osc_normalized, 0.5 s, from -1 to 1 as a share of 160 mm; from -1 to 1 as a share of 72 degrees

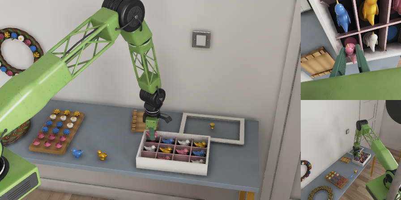R 856 -80 53, -1 0 -100, -89 -45 0, 25. Base. Camera -399 -1047 1339, 65 51 -56, 61 -80 -2

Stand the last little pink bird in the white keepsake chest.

[0.005, 0.000, -0.187, 0.000, 0.000, 0.000, 0.63, 0.000, 0.000, 0.000]
